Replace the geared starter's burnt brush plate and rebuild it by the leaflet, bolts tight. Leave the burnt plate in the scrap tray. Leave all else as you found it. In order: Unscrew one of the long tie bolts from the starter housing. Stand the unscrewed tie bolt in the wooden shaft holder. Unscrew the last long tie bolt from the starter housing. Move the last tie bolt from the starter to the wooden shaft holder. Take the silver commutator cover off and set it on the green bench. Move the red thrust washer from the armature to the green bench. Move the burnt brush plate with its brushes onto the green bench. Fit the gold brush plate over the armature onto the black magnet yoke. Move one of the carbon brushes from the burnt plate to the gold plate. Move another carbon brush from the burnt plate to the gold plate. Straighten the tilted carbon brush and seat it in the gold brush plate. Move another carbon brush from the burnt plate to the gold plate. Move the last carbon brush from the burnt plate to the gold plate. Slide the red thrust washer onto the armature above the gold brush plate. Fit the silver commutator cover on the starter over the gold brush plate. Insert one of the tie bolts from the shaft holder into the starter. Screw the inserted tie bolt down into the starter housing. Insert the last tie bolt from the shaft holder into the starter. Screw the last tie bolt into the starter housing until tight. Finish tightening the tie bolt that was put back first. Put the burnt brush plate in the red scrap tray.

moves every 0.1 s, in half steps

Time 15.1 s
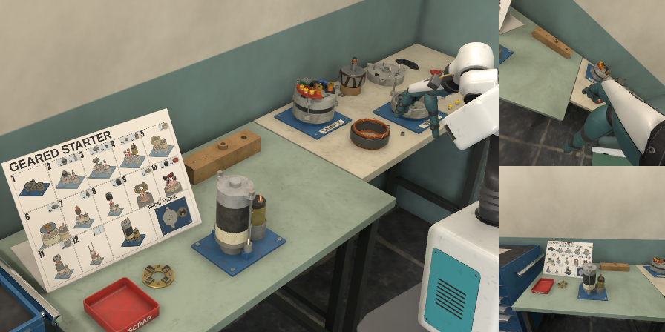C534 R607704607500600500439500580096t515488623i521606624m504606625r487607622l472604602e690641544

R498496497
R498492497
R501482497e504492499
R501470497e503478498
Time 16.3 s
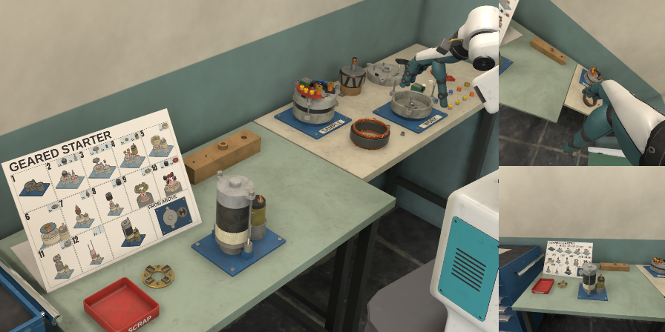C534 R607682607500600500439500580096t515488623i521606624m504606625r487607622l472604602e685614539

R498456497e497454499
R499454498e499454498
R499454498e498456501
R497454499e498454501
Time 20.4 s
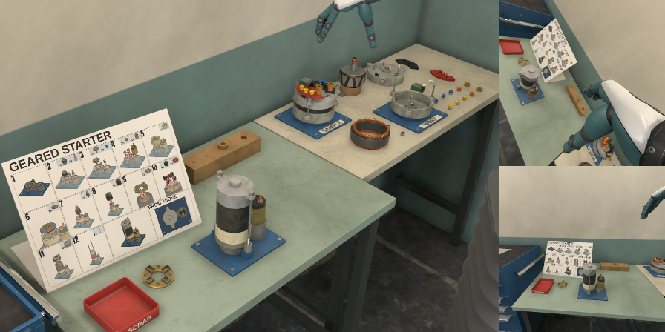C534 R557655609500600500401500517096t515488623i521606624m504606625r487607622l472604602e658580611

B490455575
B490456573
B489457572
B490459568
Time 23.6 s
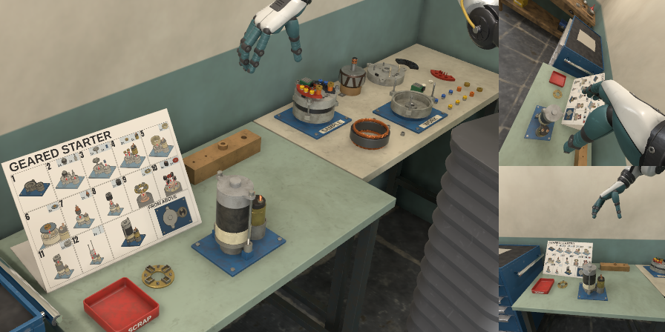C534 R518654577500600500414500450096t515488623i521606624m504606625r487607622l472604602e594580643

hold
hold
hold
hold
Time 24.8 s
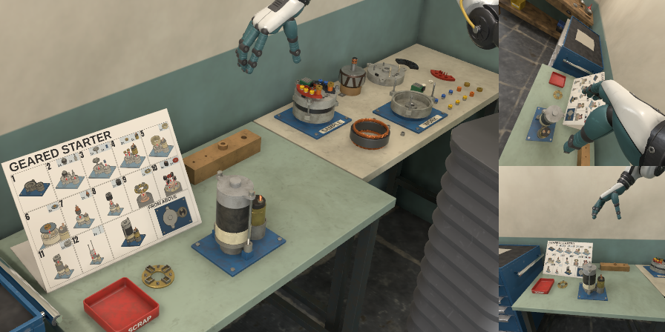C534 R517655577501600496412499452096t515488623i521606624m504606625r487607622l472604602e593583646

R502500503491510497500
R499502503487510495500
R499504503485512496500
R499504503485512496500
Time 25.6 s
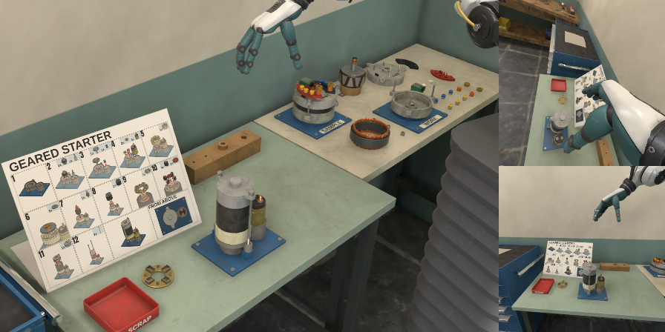C534 R517658578506596474405498469096t515488623i521606624m504606625r487607622l472604602e591601659

R498506494477518491500
R499508491475518493500
R499508488474520491500
R497508485472520490500
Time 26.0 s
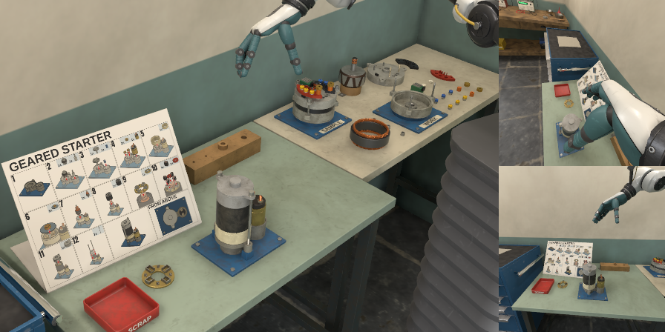C534 R516660577507590457401500483096t515488623i521606624m504606625r487607622l472604602e590618665

R498508482472520490500
R497506478470520489500
R496506473469522487500e492596498
R497504471468522485500e490598490
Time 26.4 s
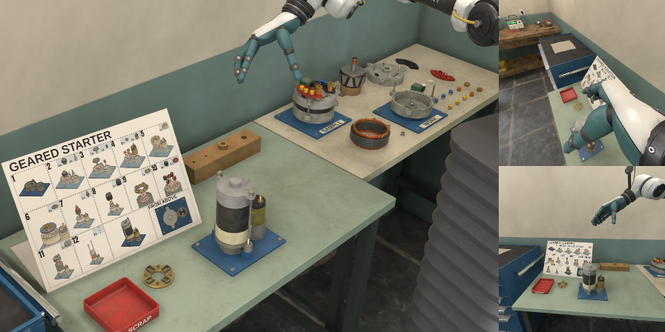C534 R515661573506578438400505497096t515488623i521606624m504606625r487607622l472604602e588638666

R497502468468522485500e489610481
R496500466467520487500
R493498466468520488500
R490500468472520490500
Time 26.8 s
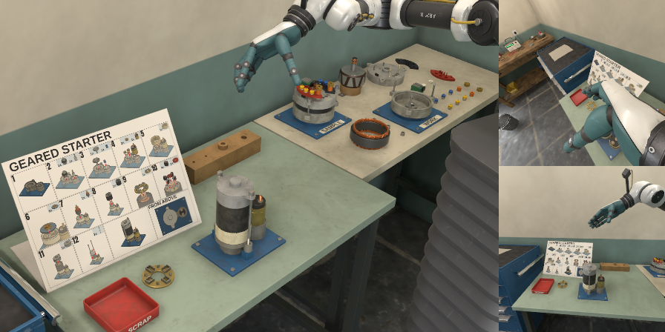C534 R515661566502561421402516509096t515488623i521606624m504606625r487607622l472604602e587658661

R487500470477518494500
R481504476484516499500
R474512484493514505500
R470520492505512511500
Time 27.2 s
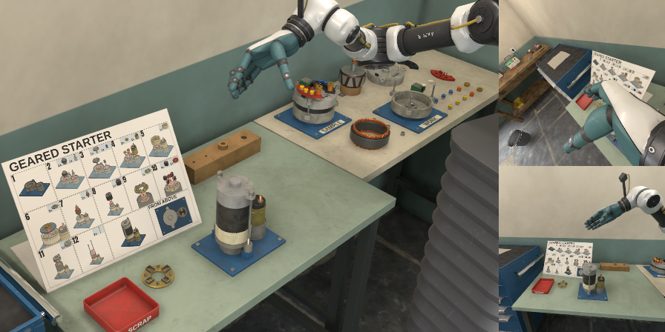C534 R510662562493551414404519519096t515488623i521606624m504606625r487607622l472604602e585678648

R467528498515508514500
R465538502524508517500
R466548507533506516500
R471556508541504513500
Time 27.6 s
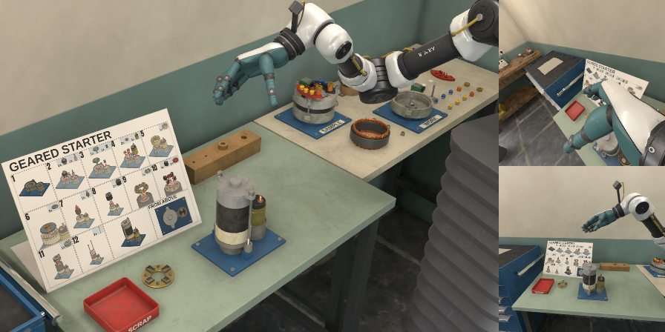C534 R503671563483562424403505526096t515488623i521606624m504606625r487607622l472604602e585692631

R478558508544500511500
R486560505544498508500
R494558502546496503500
R502556496543496499500
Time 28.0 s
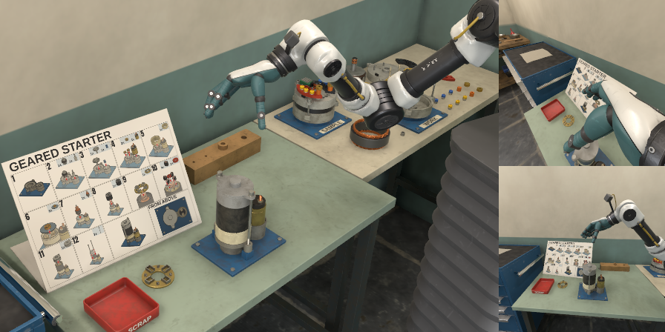C534 R499684565480581446403492524096t515488623i521606624m504606625r487607622l472604602e587700615

R509552492542494498500
R514548488540492494500
R518542488538490491500
R520536486533488492500
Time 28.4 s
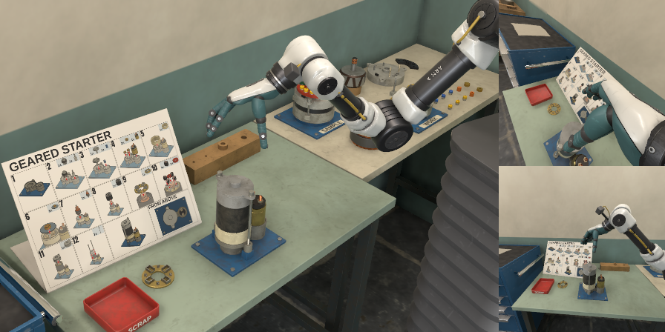C534 R501695565486594469402490516096t515488623i521606624m504606625r487607622l472604602e589704599

R521532485530488491500
R523526484528490491500
R524520486525490490500
R524516486520490491500
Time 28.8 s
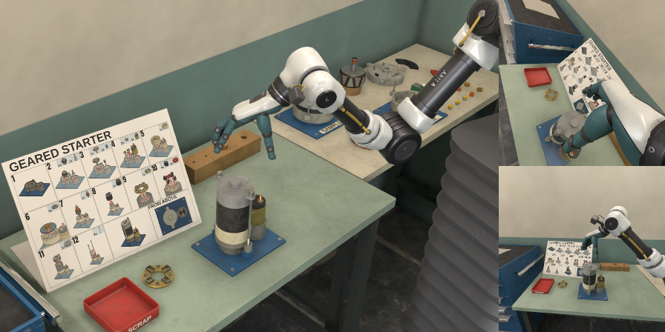C534 R505702562494599488400494507096t515488623i521606624m504606625r487607622l472604602e592705588

R521512488517492493500
R518508488514492493500
R515506490511494495500
R512502492508496497500
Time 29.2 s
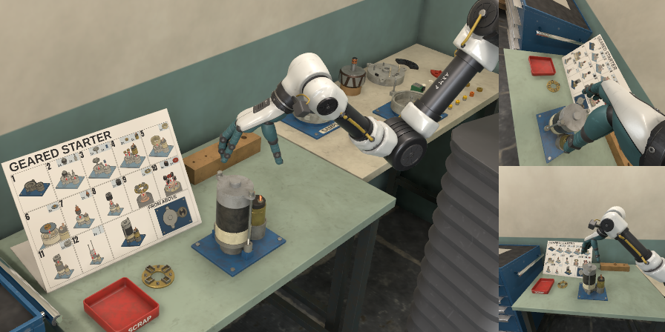C534 R509704561499600498400499501096t515488623i521606624m504606625r487607622l472604602e593704582

R508500497503498498500
R506498498502498499500
hold
hold
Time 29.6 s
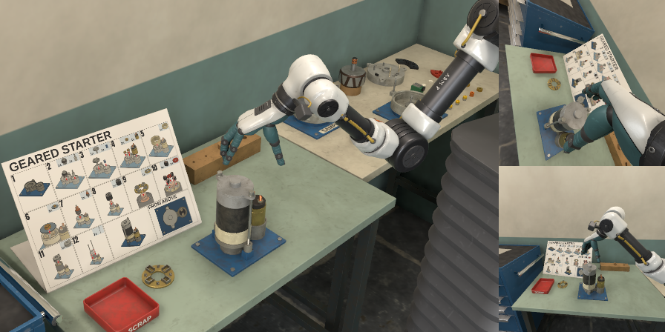C534 R509705560500600500400500499096t515488623i521606624m504606625r487607622l472604602e594704581

R502496499
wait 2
Ri501500500r500494501l500499501
Ri502500500m501500500r500467498l502482507
Rm502500500r502438474l505451500
Ri502500500m502500500r502444453l507437474
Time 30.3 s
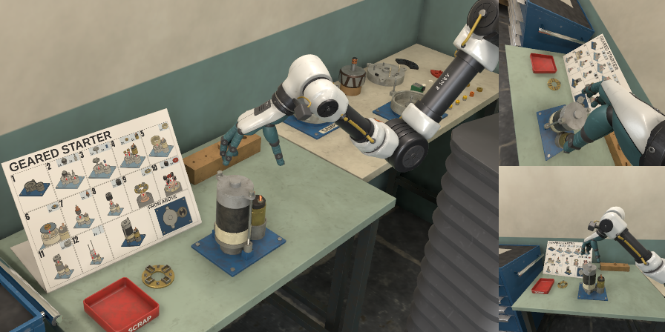C534 R509705560500600500400500499096t515488623i523605624m505606625r487572618l474584609e594704581

Rr503468451l505455454
Rr502492471l503483458
Rr500499490
Rl501500496
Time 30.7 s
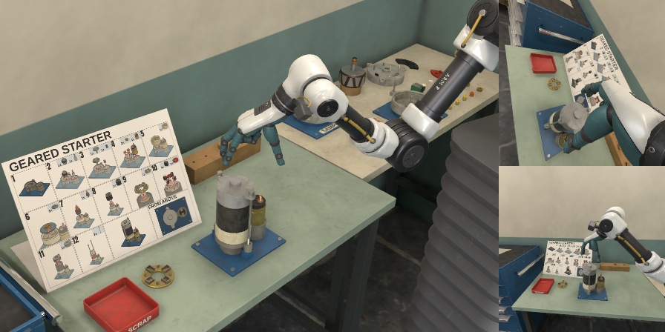C534 R509705560500600500400500499096t515488623i524605624m506606625r490539570l478539562e594704581

R503498498500504500500t500510501i500486501m500489500r500501496l500500498
R503504498500510500500t500512501i500485501m500488500
R503508498500514500500t500513501i500487500m500488500l500501498
R504512499500516500500t500512500i500489500m500488500
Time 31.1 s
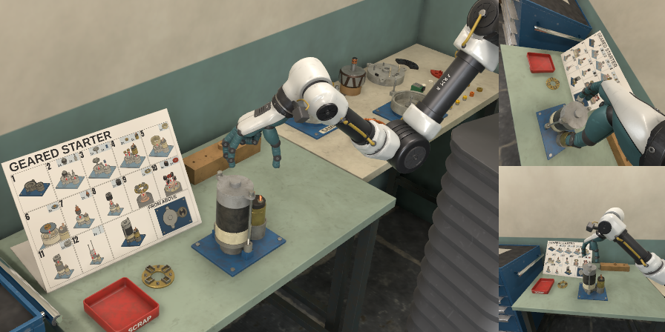C534 R509706560500600500400500505079t515499624i524591625m506595625r490540566l478539560e594705580

R504512499500518500500t500513500i500488500m500488500
R503512498500518500500t500512500i500488500m500488500
R502510499501518502500t500512500i500488500m500488500
R502510499501518502500t500511500i500488500m500488500
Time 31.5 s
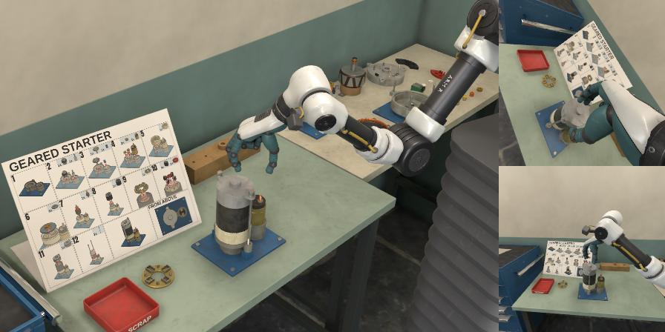C534 R510709560500600500402500518050t515514624i524577625m506580625r490540566l479539560e596705578

R503510498500516500500t500510500i500488500m500488500
R503510498500516500500t500509500i500494500m500488500
R503510498500518500500t500510500i500494500m500495500
R503510498500518500500t500503500i500497500m500495500
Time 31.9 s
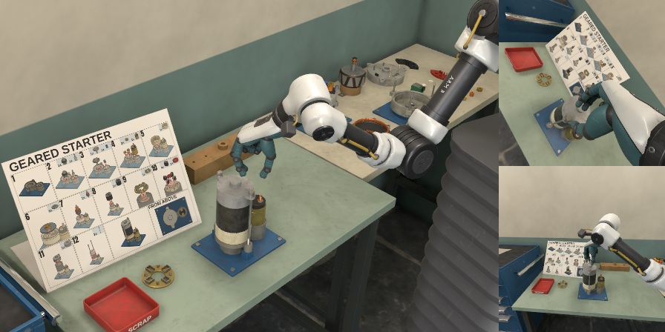C534 R510712560500600500404500529026t515525625i524566626m506566626r490540566l479539560e598705575

R503510498500518500500t500504500m500497500
R503510501500518500500t500502499i500498499m500497499
R503512501500516500500t501510497i499495498m500495498r500500498l500500498
R503512501501516502500t500502500i500499500m500498500r500500499l501500500
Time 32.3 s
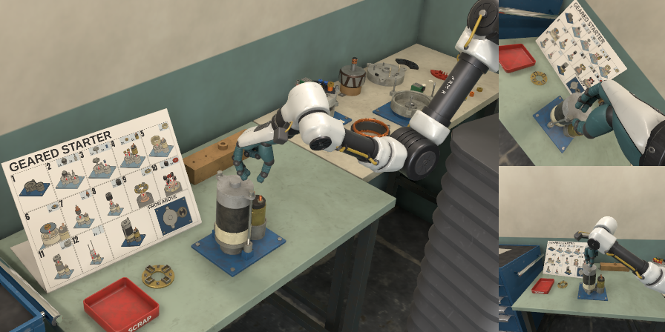C534 R510715560500600500409500541017t515530624i524562625m506563625r490541566l479539559e598705574

R503514498500516500500t500507498i499497499m500496499r500500498l500500499
R503512498500516500500t501511497i499495499m500495498r500500497l500500497
R503510498500514500500t500498501i500502501m500502501r500500501l500500501
R502508499
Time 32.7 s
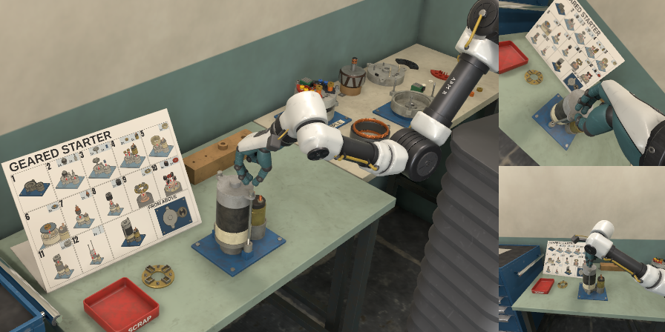C534 R510718560500600500414500551004t516539622i523558624m506558623r490540563l479539557e599705572

R502508499500504500500t499491503r500500502l500500502
R503508501500504500500r500500501l500500501
R504506499
hold
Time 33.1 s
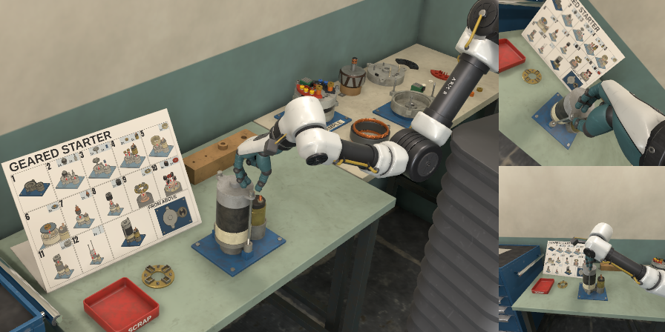C534 R510720560500600500415500553017t515531625i523563626m506563626r490540566l478539560e599705572

hold
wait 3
R504494499
hold
R504494499
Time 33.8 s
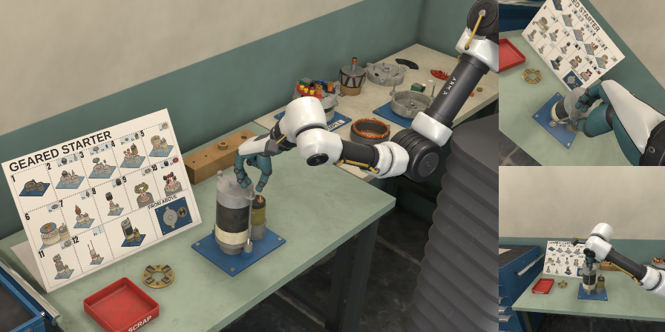C534 R510720560500600500415500553017t515530625i523563626m506563626r490540566l478539560e599705572

hold
hold
R503504501501512502500
R501512502501522502500
R501516502500522500500
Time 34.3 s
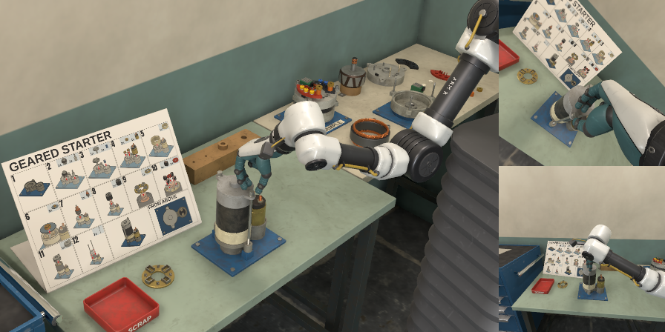C534 R510722560500600500421500561017t515530625i523563626m506563626r490540566l478539560e599705571

R503516501500516500500
R503512501
R504508499500504500500
hold
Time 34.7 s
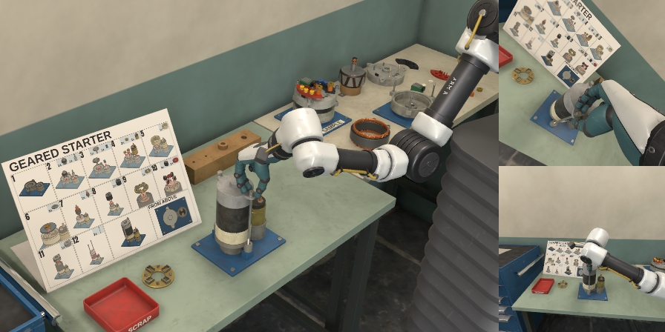C534 R510725560500600500424500565017t515530625i523563626m506563626r490540566l478539560e599704571

hold
R502496499
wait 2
Rt500506500i500494500m500494500
hold
Rt500506500i500494500m500494500
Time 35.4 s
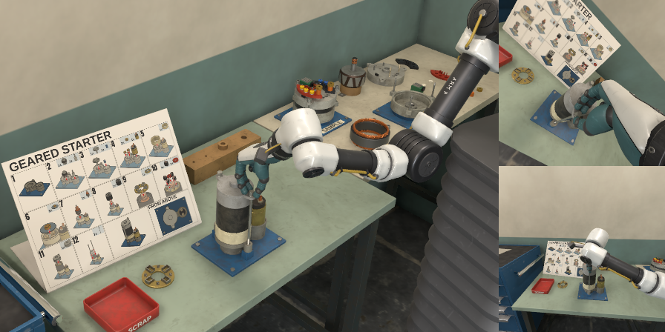C534 R510725560500600500424500565010t515534625i524559626m506559626r490540566l478539560e599704571

Rt500505500i500493500m500494500
Rt500501500i500494500m500494500
Rt500502499i500496499m500499499
R503498498t501509497i499496498m500497498r500500499l500500499
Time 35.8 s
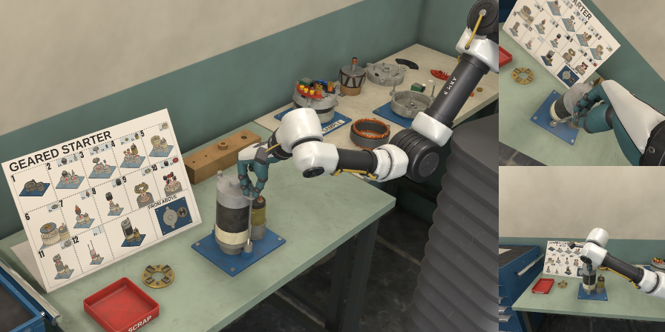C534 R510725560500600500424500565004t515535625i524554627m506555626r490540566l478539560e599704571

Rt501516494i498494497m500495496r500500497l501500497
Rt502520493i498493497m500492496
Rt502518493r500500497
Ri498492496m499490495r500500497l501500497
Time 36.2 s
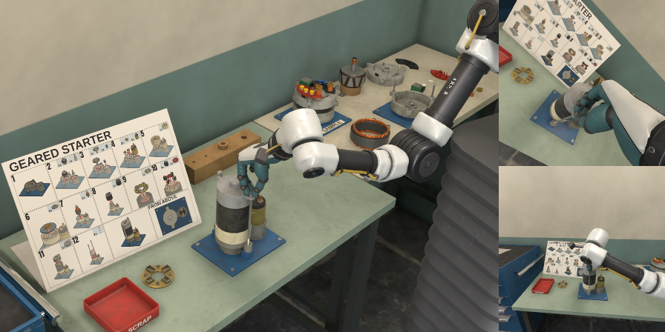C534 R510725560500600500424500565002t515538624i524554626m506556626r490540563l479539557e599704571

Rt501517494
Rr500500497
R504496499500498500500i498492497r500500497l500500498
R504496499500494500500
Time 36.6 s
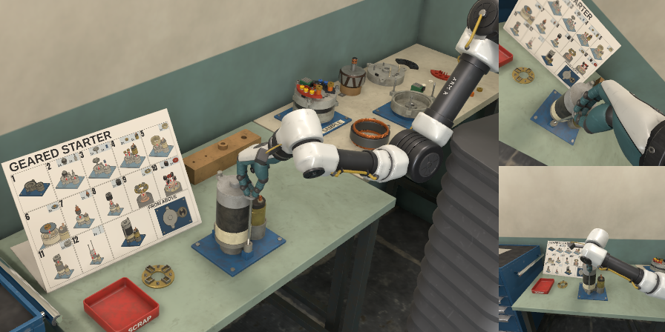C534 R510725560500600500424500565002t515538624i524554625m506556626r490540559l479539554e599704571

R504496499500492500500r500501497l500501498
R504496499500488500500
R504496499500484500500
R504496499500480500500r499501499l500501499
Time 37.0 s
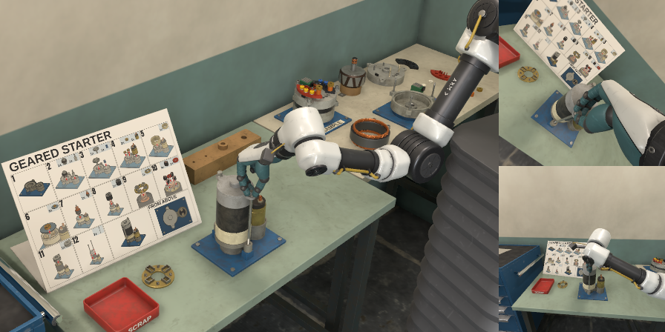C534 R510725560500600501418500557002t516538624i524554625m505556626r491541557l479540552e601705572

R504496499500476500500
R504496499500474500500
R503496501500472500500r500501499l500501499
R503496501500470500500
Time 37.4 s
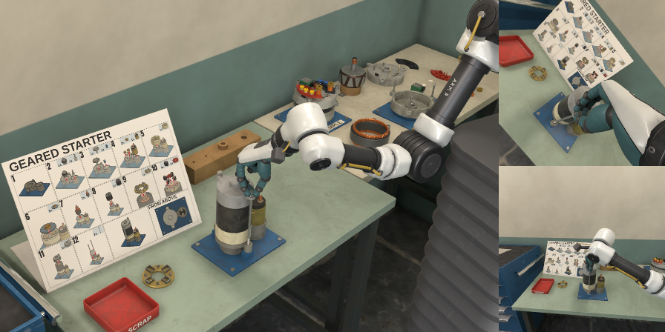C534 R510725560500600501409500541002t516538624i524554625m505556626r490542556l478541551e602707575

R504496499500466500500
R503496501500458500500
R503496501500448500500
R504496502500438500500
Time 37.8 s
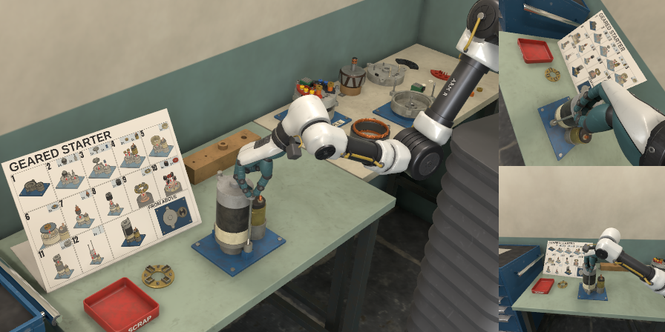C534 R510725560500600501400500510002t516539624i524554625m505556626r490542556l478542551e603709581

R504496502499430498500
R502496503499418498500
R501496502500404500500
R501496502500394500500
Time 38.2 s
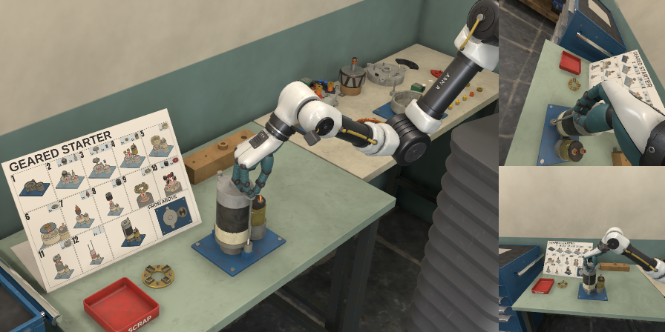C534 R510725561500600501413500451001t516539624i524555626m505555625r490542556l478542551e599710596

R501496502500390500500
R501496502499390498500
R501496502499390498500
R500496500499390498500t499515494i497490496r500501500
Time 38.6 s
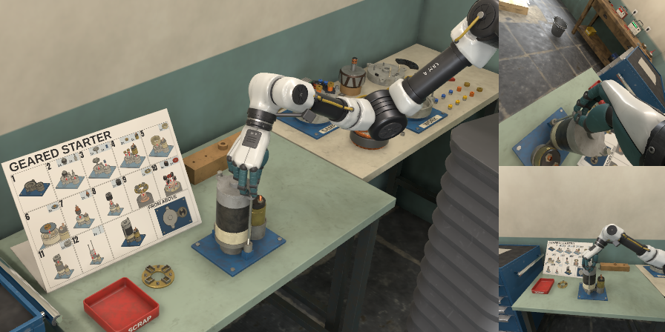C534 R510725561500600501471501404001t516539624i524555626m505555625r490542556l478542551e587701610

R500496500499394498500
R500496500499404498500
R500496500500420500500
R502494499500446500500
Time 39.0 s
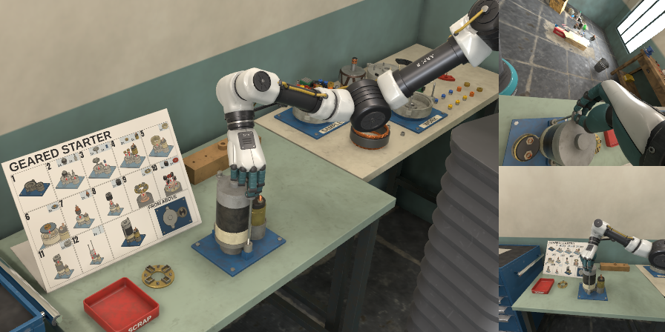C534 R509725561500600500532500405001t516539624i523555626m505555625r490543556l478542551e575691601

hold
hold
hold
Rt499508497i499495498m500495497
R502496499502504499500t500499500i500499500m500499500
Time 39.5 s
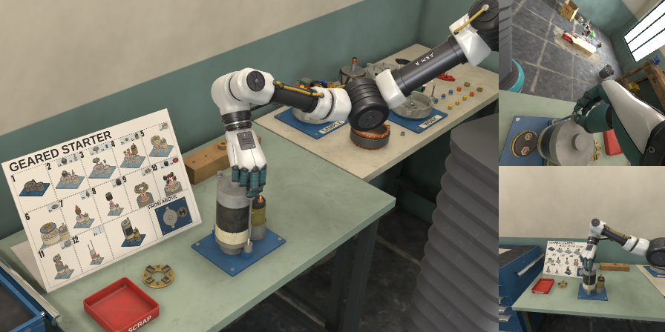C534 R509725561500600500537500407002t516539624i524555626m505555625r490543556l478542551e573689599

R502496499500512500500t500498500i500502500m500502500
R503496498501522502500t500496500i500504500m500504500
R503496498501532502500t500494500i500507500m500507500r500499502l500499501
R502496499500542500500i500506499m501506500r500500504l501497503
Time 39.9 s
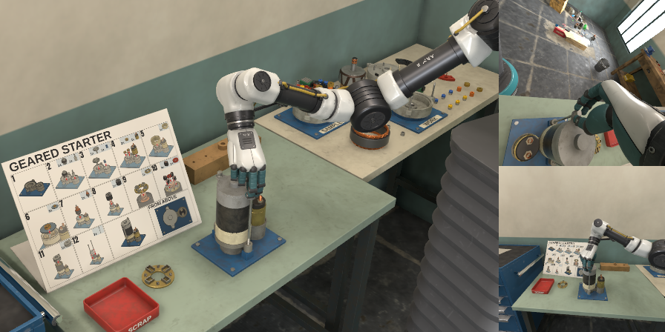C534 R509725561500600501524501403010t516534624i524559626m505559625r490543556l478542551e576691602

R503496501500568500500t500497500r500499503l501498505
R506498501500592500500i500501500m501501500r500498506
R507498500500606500500i500499500l500500502
R506496498498608501500t499500500r500500503l500500503
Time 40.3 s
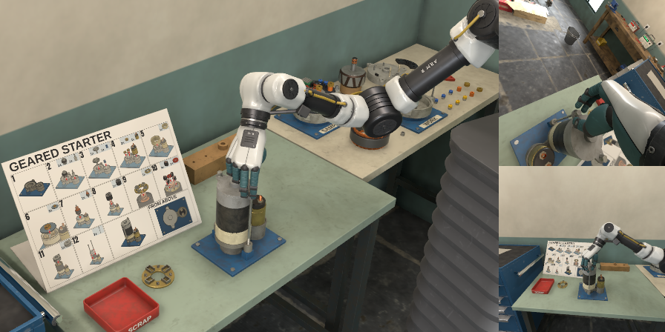C534 R509725561500600501468501405016t516532624i524563625m506562625r490540563l479539556e586700609

R504496495498610501500r500500502l500500503
R502496496500610500500r500500502
R502498496500610500500l500500502
R503498498503608501500r500500502
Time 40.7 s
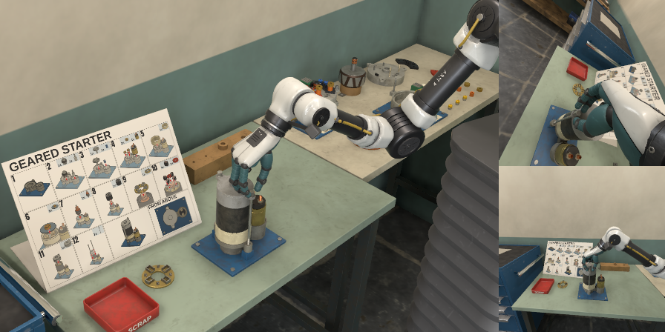C534 R510724561500600499411500454016t515531624i524562625m506562625r490540565l479539559e598709599

R503498498503608501500
R502498496502608499500
R502498496502610499500
R502498496502608499500
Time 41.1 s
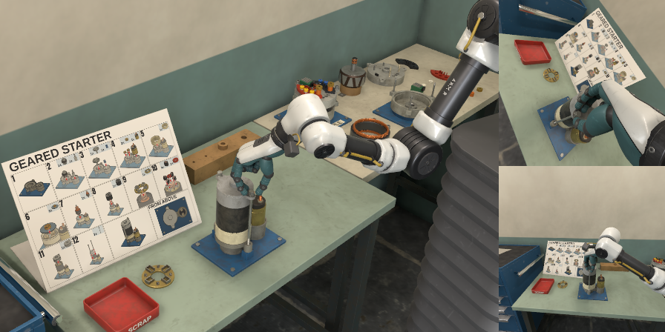C534 R510724561500600499404500528016t515531624i524562625m506562625r490541566l478539559e602709579

R502496496502608499500
R502496496502608499500
R502496496502600499500
R503496498502586499500
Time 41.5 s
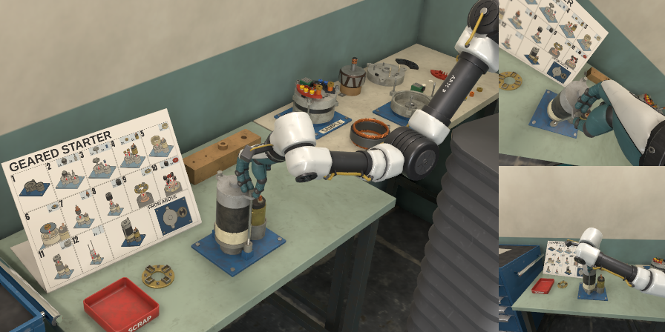C534 R509725560500600500448500585016t515531624i524562625m506562625r490541566l478539559e595700567

R503496498502552499500
hold
R504496499500504500500
hold
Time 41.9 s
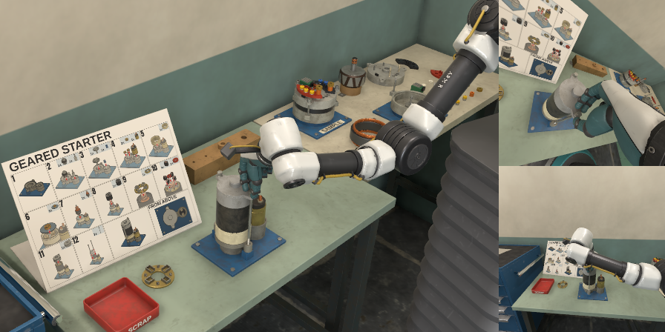C534 R510725560500600501469499595016t515531624i524562625m506562625r490541566l478539559e590695565

hold
R503496498500498500500t500504500i500496500m500495500
R503498498498496501500
R504498499498496501500t500504500i500496500m500495500
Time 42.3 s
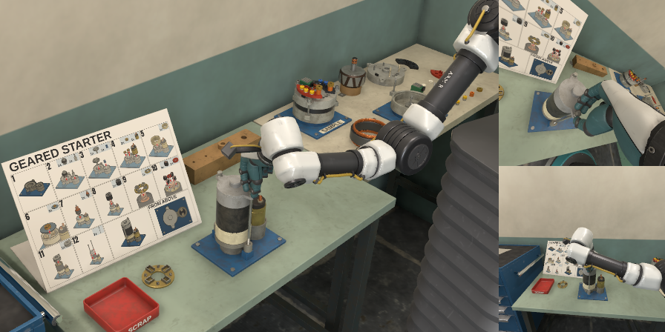C534 R510724560500600500468500595010t515534624i524559625m506559626r490541566l478539559e591696565

R504498499500494500500t500504500i500495500m500494500
R504496499500488500500t500504500m500500499
R503496498500480500500t500500501i500495500
R503496498500470500500t500505498i499498499m500496498r500500499
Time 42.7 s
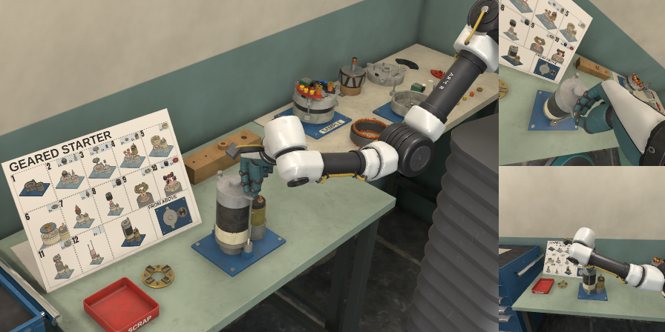C534 R510724560500600500460500592005t515536625i524556626m506557625r490541566l478539559e592697566

R504496499500460500500t501510496i498496498m500493498r500500497l501500497
R504498499500432500500t501512495i498496497m500492497
R504498499500406500500t501511496i498494497m499493497r500500497
R504496502499390503500i499493498r500500497l501500498
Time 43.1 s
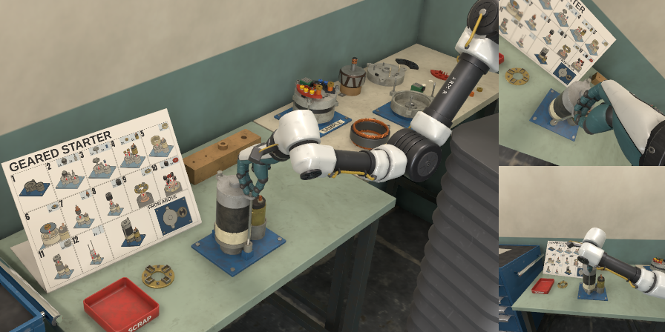C534 R510725560501600500424501565002t516538624i524556625m506555625r490540563l479539557e599704571

R504496502499388503500t500512496i499492498m499493498l500500498
R502496503501388502500t500513495i498491497r500500497l500500498
R502496503500388500500t500515495m500494498r499500497l500500498
R501496502500388500500i498491496l500501498
